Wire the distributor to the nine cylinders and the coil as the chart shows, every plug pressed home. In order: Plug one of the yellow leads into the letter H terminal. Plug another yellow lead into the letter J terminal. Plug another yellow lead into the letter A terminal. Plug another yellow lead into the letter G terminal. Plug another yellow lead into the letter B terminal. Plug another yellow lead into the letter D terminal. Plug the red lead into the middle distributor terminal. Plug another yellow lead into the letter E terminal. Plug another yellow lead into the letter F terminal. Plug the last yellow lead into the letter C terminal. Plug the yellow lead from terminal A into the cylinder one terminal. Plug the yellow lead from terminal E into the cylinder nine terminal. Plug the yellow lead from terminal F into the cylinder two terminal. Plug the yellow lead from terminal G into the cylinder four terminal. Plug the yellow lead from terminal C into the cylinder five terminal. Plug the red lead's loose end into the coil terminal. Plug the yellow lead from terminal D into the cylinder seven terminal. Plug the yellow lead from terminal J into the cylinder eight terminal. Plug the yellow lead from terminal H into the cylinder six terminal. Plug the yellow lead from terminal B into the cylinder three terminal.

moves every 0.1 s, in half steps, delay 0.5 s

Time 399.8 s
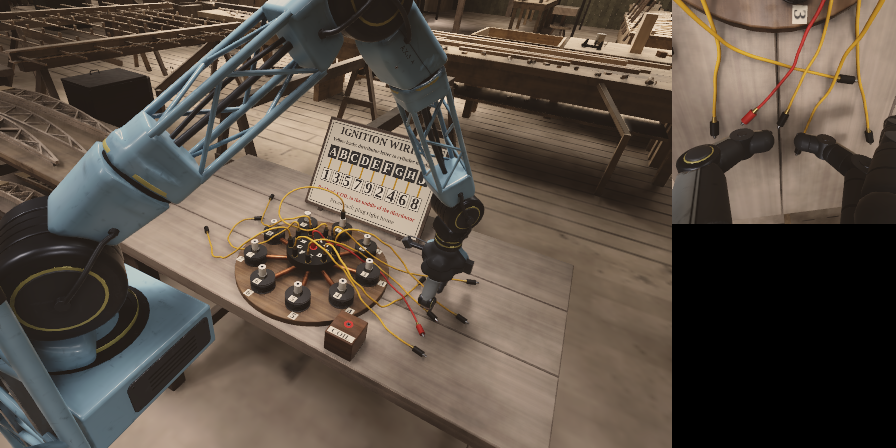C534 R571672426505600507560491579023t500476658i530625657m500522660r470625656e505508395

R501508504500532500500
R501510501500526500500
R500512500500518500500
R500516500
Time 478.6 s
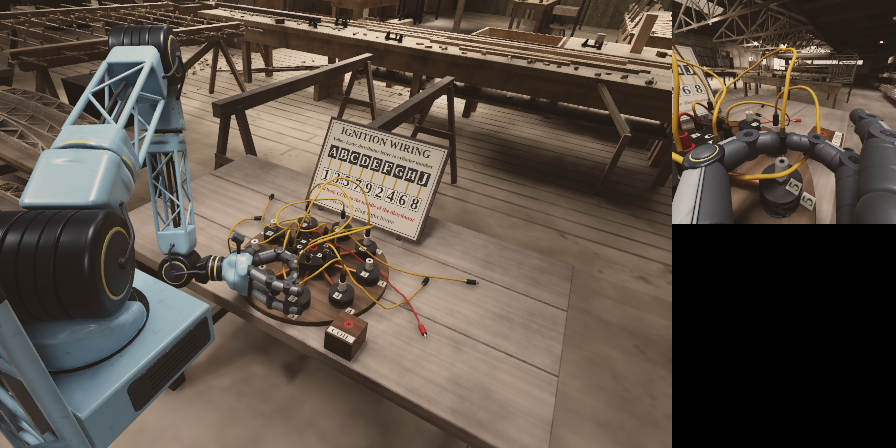C534 R486660430600500500500500400005t500483657i530595676m500511659r470595676e407549464

R500514500
R500516500
R500514500
R500512500
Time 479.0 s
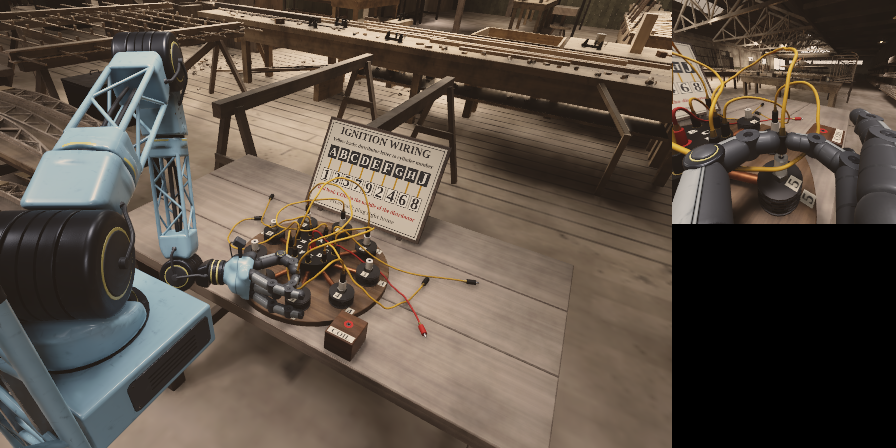C534 R487662430600500500500500400005t500483657i530595676m500511659r470595676e407552465

R500508500
hold
hold
R500502500
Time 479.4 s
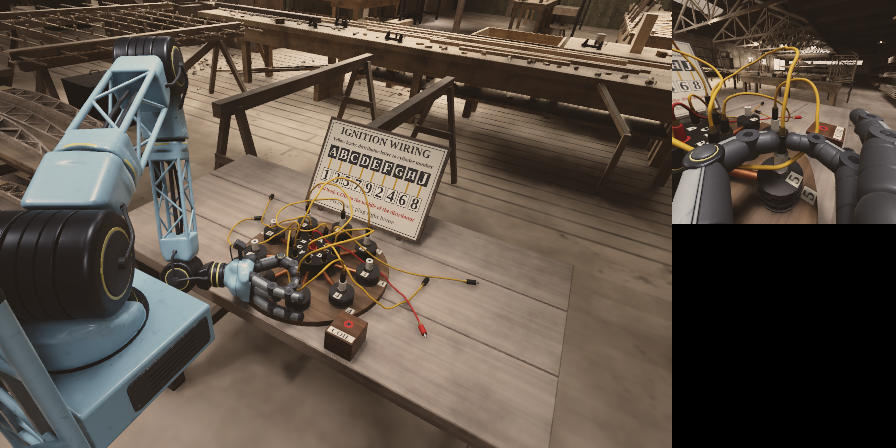C534 R487664430600500500500500400005t500483657i530595676m500511660r470595676e407554466

R500500500
R500498500
hold
hold
Rt500515492i500503499m500476484r500503499
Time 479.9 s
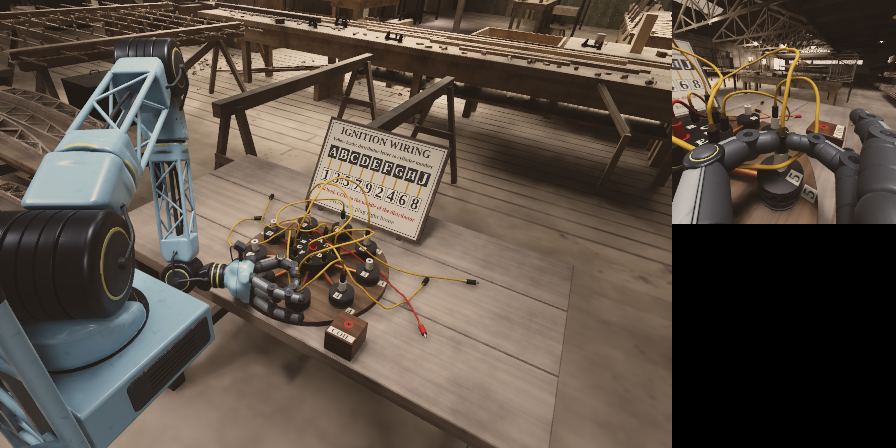C534 R487665430600500500500500400005t500483657i530595676m500511660r470595676e407555466

Rt500506496i500514492m500489492r500514493
Rt500496500i500517491m500505499r500519490
Rt500493501i500526482m500511500r500522486
Rt500492502i500518487m500512501r500518487
Rt500493501i500513490r500512490
Rt500497501m500503501
hold
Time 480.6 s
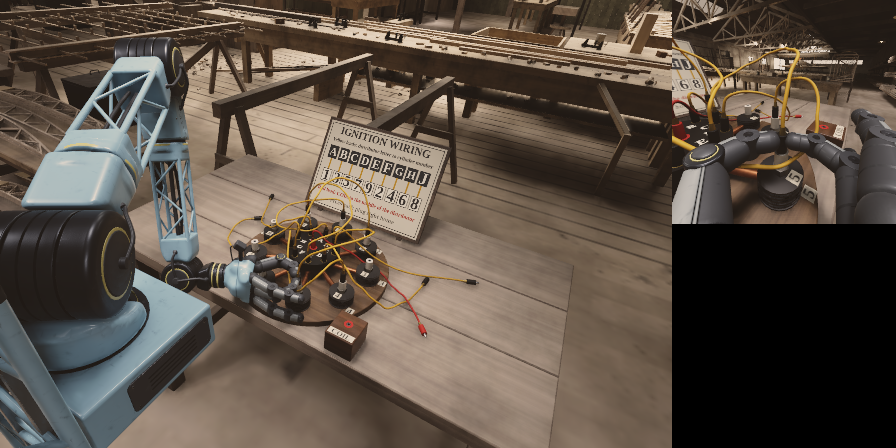C534 R487665430600500500500500400005t500483657i530598675m500511660r470598674e407555466

R494500500t500501500m500499500
R484498498
R470494498
R456490501
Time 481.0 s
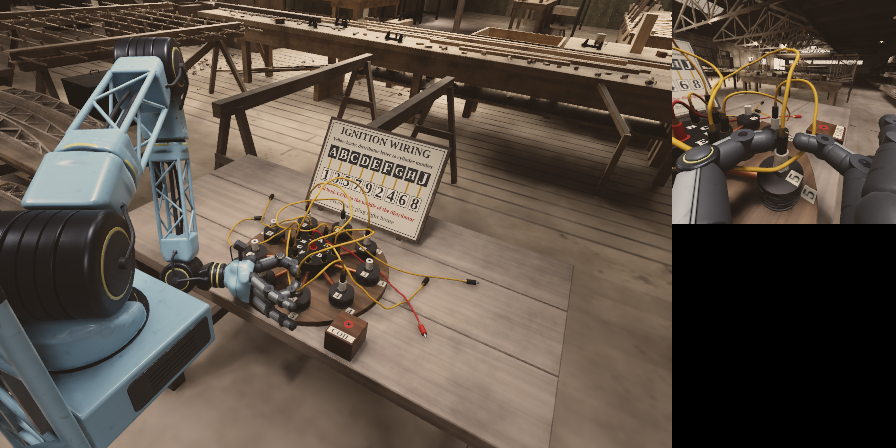C534 R487665430600500500500500400023t500476658i530622659m500522660r470622659e407555466

R442486500
R429482499
R424472499
R424462499
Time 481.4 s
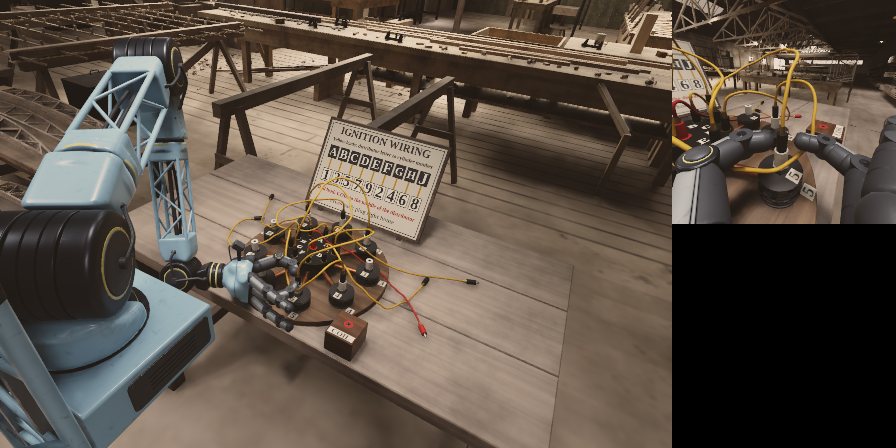C534 R486665430600500500500500400024t500475658i530625657m500523660r470624657e406554466

R443452499
R475444500
R497434500
R501422499
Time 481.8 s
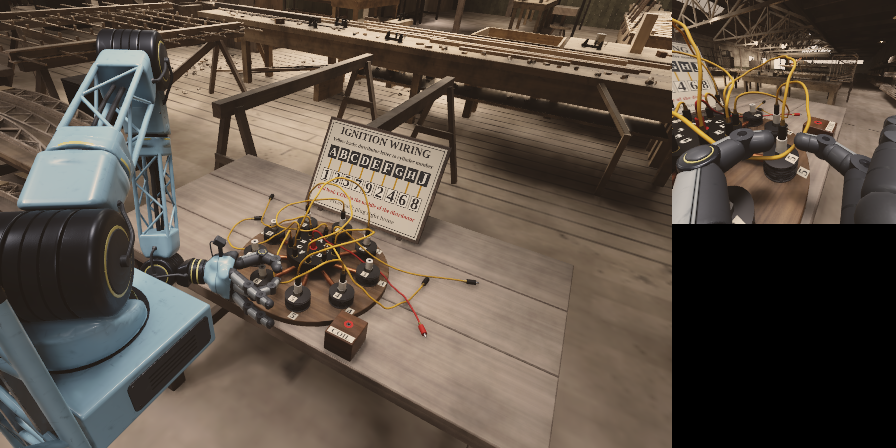C534 R474662430600501501501500400023t500476658i530625657m500522660r470624657e399550464

R500410500e525406457
R501404499e542400451
R504402499e536398443
R501402499e522400434
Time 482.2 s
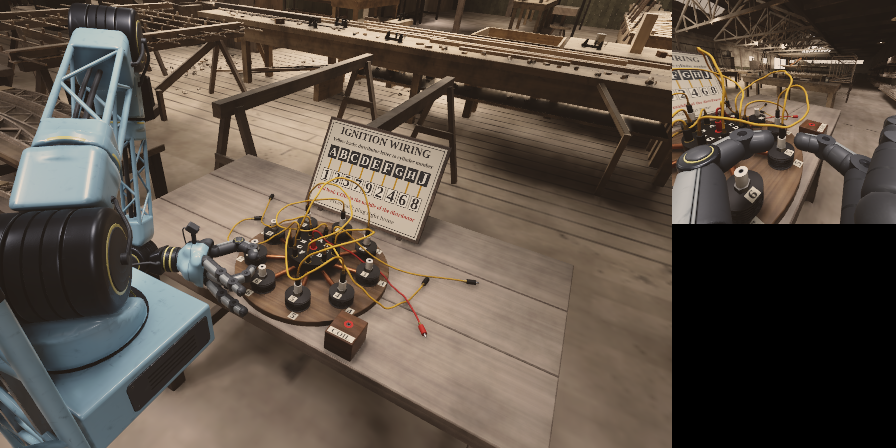C534 R462652430600501501501500400023t500476658i530625657m500522660r470624657e392539459

R499406499e515408430
R500418500e514420431
R501438501
R500466500
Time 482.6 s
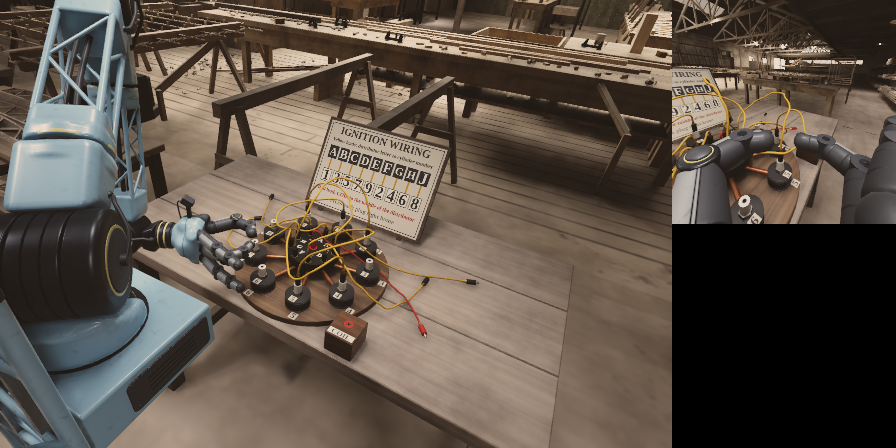C534 R462634430600501501501500400023t500476658i530625657m500522660r470624657e398519449

hold
hold
hold
hold
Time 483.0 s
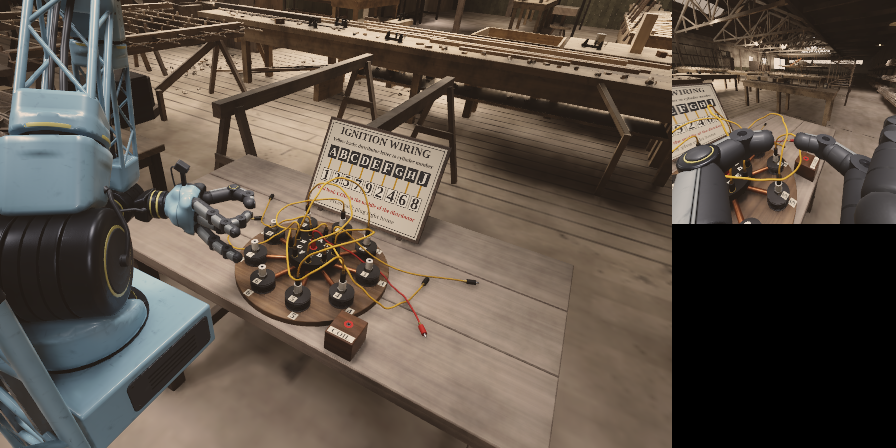C534 R462614430600501501501500400023t500476658i530625657m500522660r470624657e402498434

R504502501
R507504504
R513508507500502503500
R520510509501502507500
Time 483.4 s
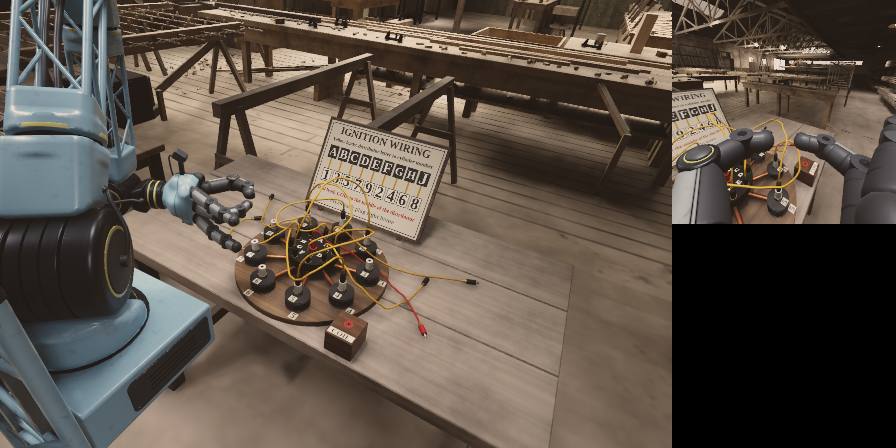C534 R462610430600501500500500400023t500476658i530625657m500522660r470624657e403494430

R525514512501502510500e513492493
R531516512501502510500e511494495
R535518516501500510500e517494495
R542520521501500513500e524492493
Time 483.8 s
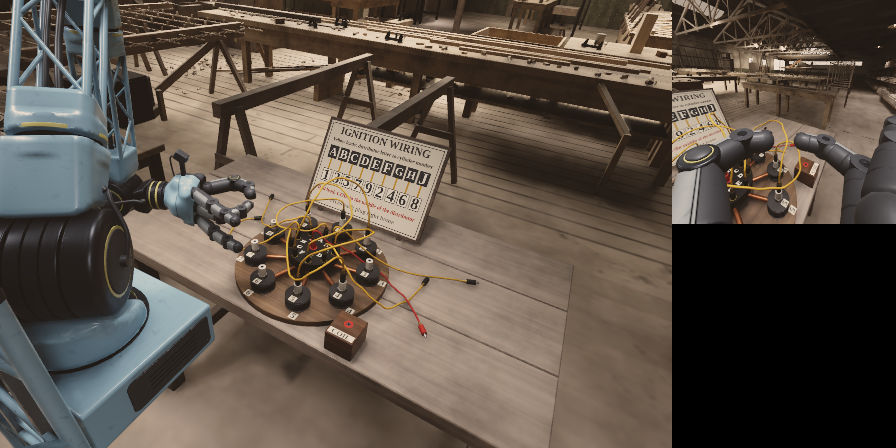C534 R463610430600500500500500400023t500476658i530625657m500522660r470624657e403495431

R549522522500502514500e528490492
R555524522501502516500e531490492
R560524525501500516500e531488489
R566522525501498518500e534486486
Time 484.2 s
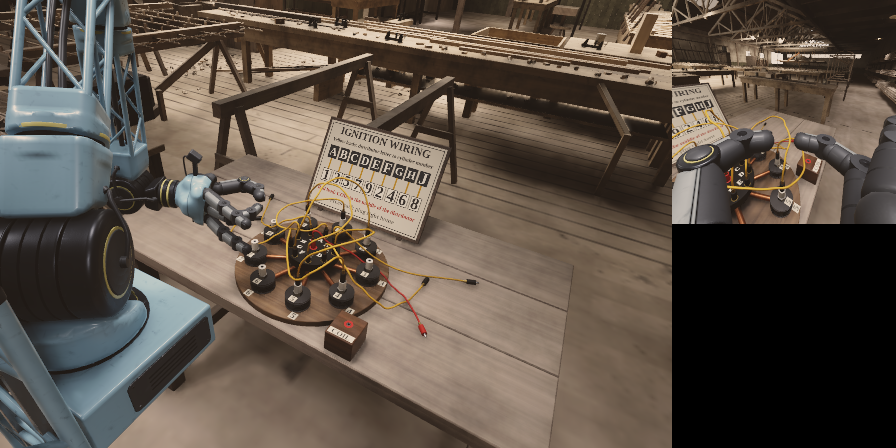C534 R468613433600506498498501400023t500476658i530625657m500522660r470624657e406494430

R572520525501498518500e537484484
R576520524501498518500e540484484
R583518523500496520500e543484481
R589516520500496520500e543482478
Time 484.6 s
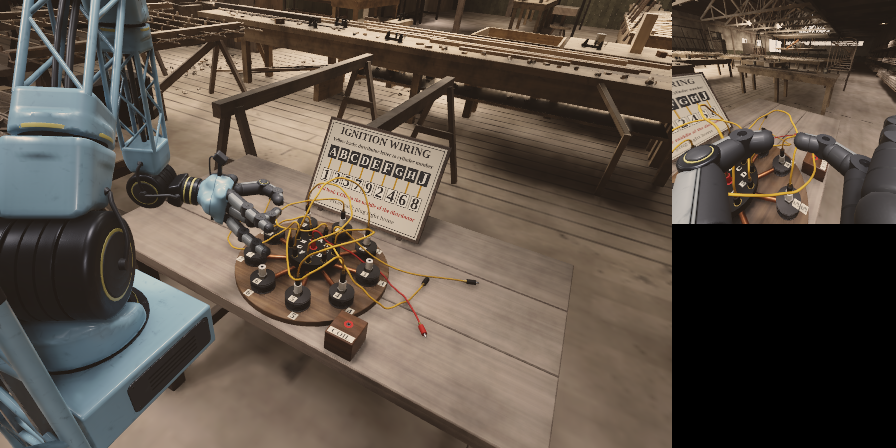C534 R476618437599514497497501400023t500476658i530625657m500522660r470624657e412493430

R595512514500496520500e543482475
R599508510500494520500e543482472
R602502505497492520500e544480471
R603500495495492518500e546480470
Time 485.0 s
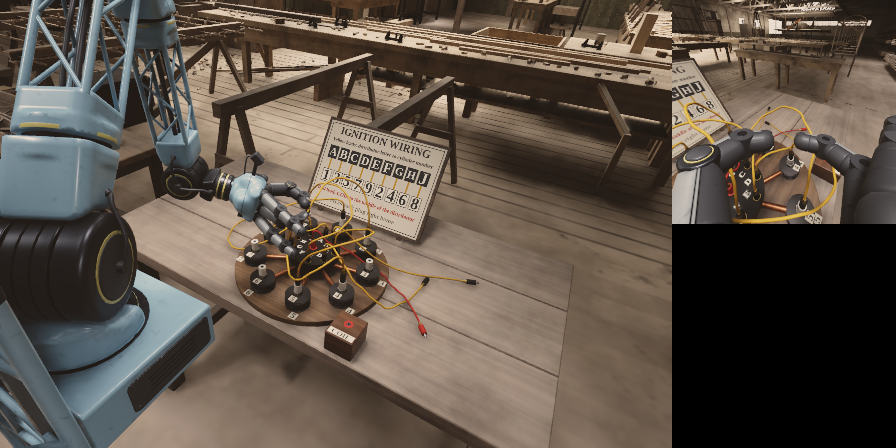C534 R493624443596527497497501400023t500476658i530625657m500522660r470624657e419490428

R606498484494490520500e546482467
R608496476491490520500e544482465
R605494468487488518500e546484467
R598494464484484518500e543486467
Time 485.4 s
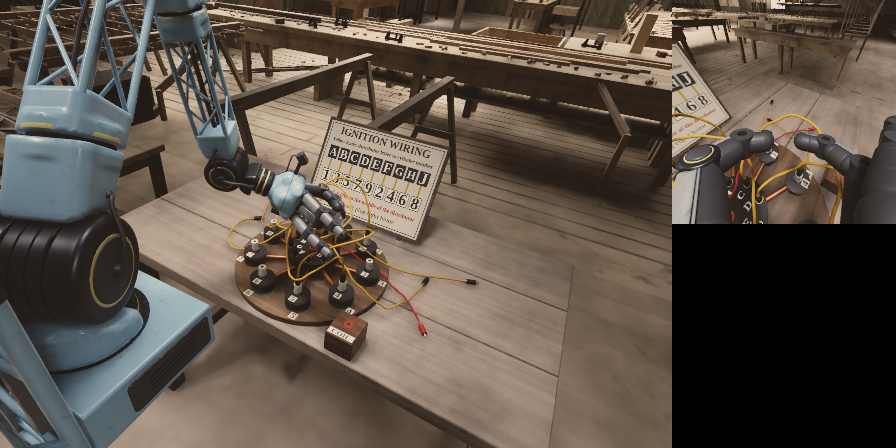C534 R513627446592540499499500400023t500476658i530625657m500522660r470624657e429488424

R590496463481482521500e542488468
R578496466478478521500e539488468
R568498470478476521500e537490470
R559496471478472521500e533492471
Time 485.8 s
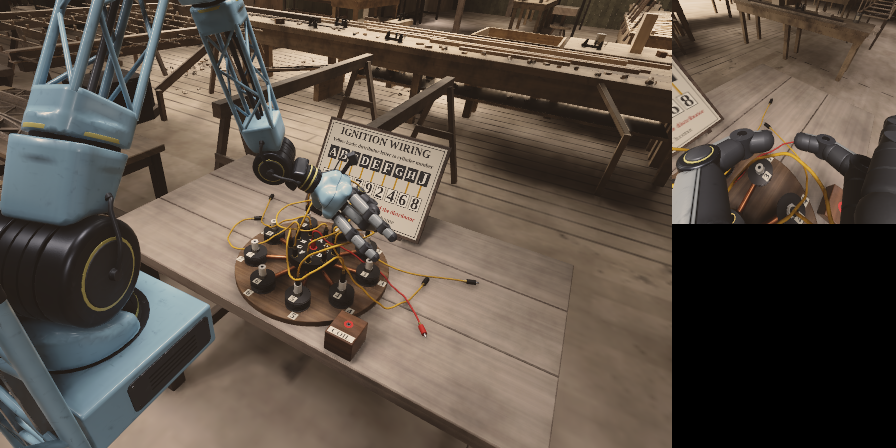C534 R533627444586550502504496400023t500476658i530625657m500522660r470624657e438485418

R550494474478470521500e532492472
R541494477478468521500
R533496482478466521500
R521496490477462519500
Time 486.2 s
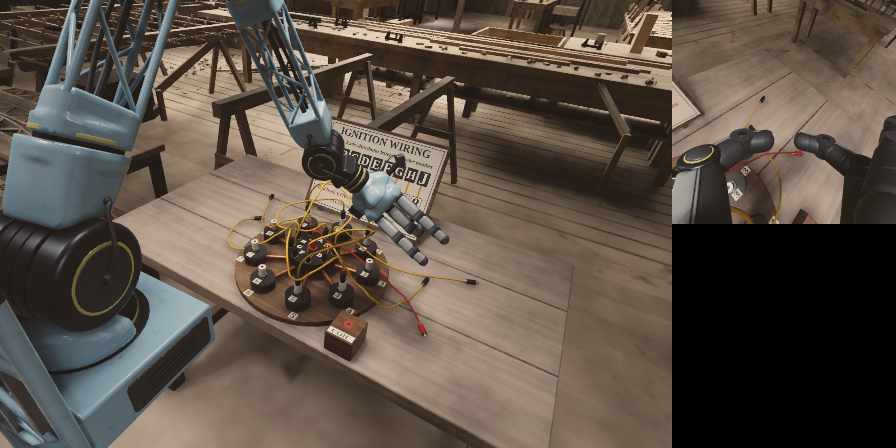C534 R554627436577564504519483403023t500476658i530625657m500522660r470624657e447482412

R513494499477460519500
R507494504480458519500
R504492501481460518500e520498481
R503490497481460518500e514500489
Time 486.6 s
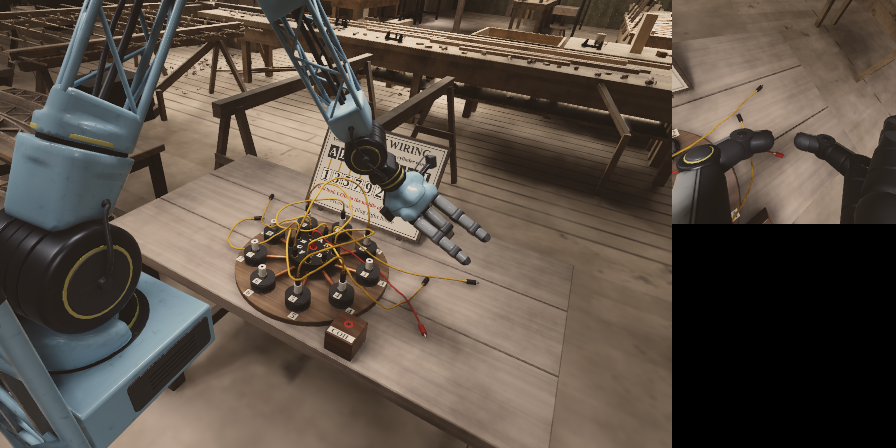C534 R565627431565576508543472414023t500476658i530625657m500522660r470624657e454481407

R497488497481460518500e516500488
R499486493483462517500e516498485
R500484486484464515500e514498486
R499484484486466514500e514500486
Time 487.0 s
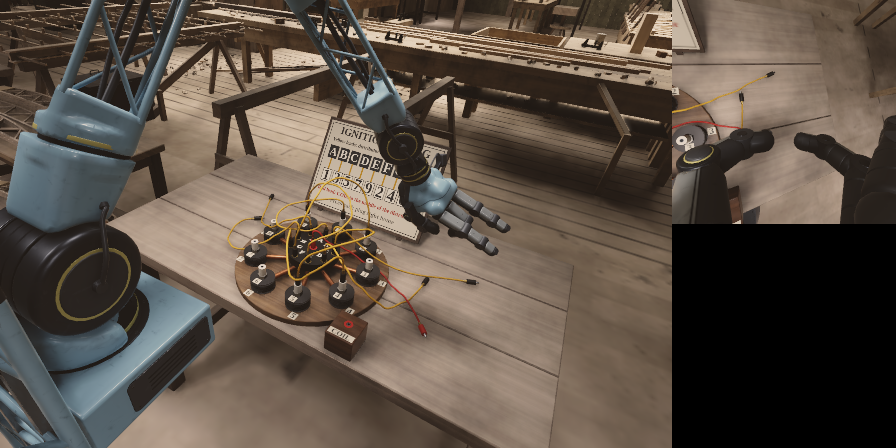C534 R568626430550586512570468436023t500476658i530625657m500522660r470624657e459480403

R497484483486468514500
R499482482487472513500
R499482479488474514500
R499482479490476513500
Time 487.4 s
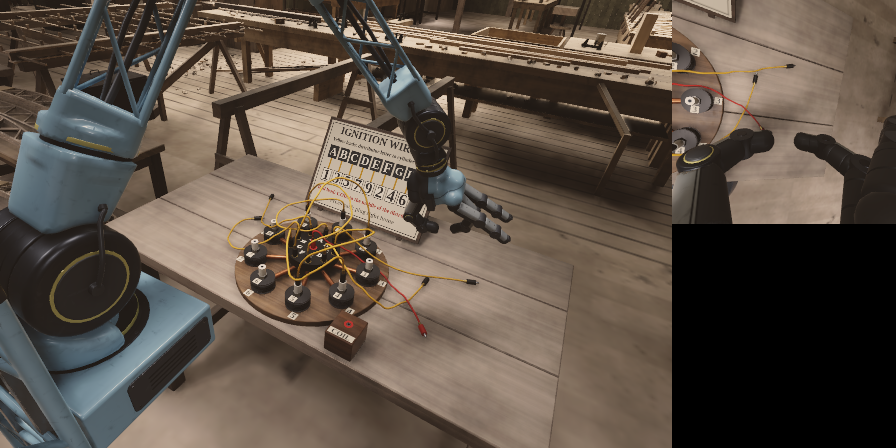C534 R568624429535593512589471464023t500476658i530625657m500522660r470624657e461480400

R499484482490478510500
R499484482491480508500
R497486483491482508500
R499488484493486507500
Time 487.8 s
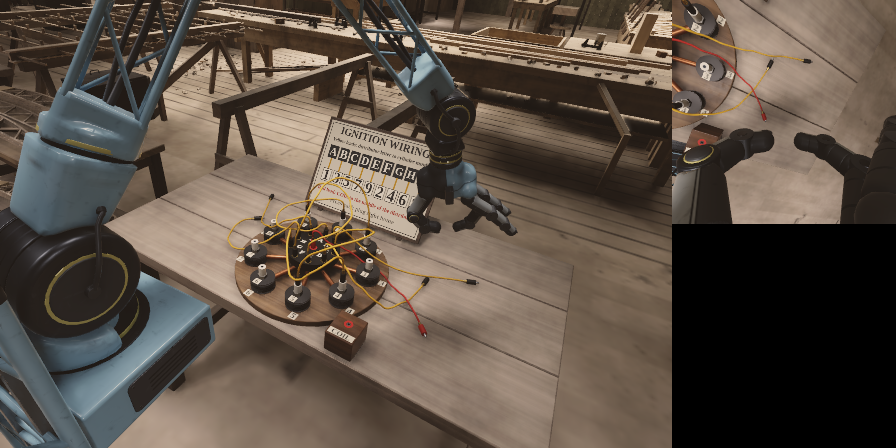C534 R567621425523597509597478489023t500476658i530625657m500522660r470624657e464480397

R499490487494490506500
R499492490497492506500
R500494492499494504500
R501498496499496501500
